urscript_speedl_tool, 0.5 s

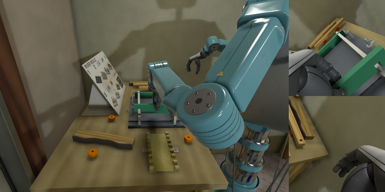R 345 288 1073, -1 100 1, -53 -1 85, 57, tips 15 11 124, 22 82 126, 4 83 126. L 65 334 625, 2 100 3, 2 3 -100, 6, tips 15 -35 124, 21 -57 125, 4 -57 125. Base. Camera 431, 1 41 91, 100 -2 0

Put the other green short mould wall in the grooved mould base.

speedl(in_tool([0.000, 0.000, 0.000, 0.00, 0.00, 0.00]), a=5) # right
rq_move(103) # right
set_thumb([0.000, 0.000, 0.000]) # right
set_index([0.000, 0.000, 0.000]) # right
set_middle([0.000, 0.000, 0.000]) # right
speedl(in_tool([0.000, -0.001, 0.004, -0.01, 0.01, 0.00]), a=5) # left
rq_move(255) # left
set_thumb([0.000, 0.000, 0.000]) # left
set_index([0.000, 0.000, 0.000]) # left
set_middle([0.000, 0.000, 0.000]) # left
set_base([0.000, 0.000, 0.000])
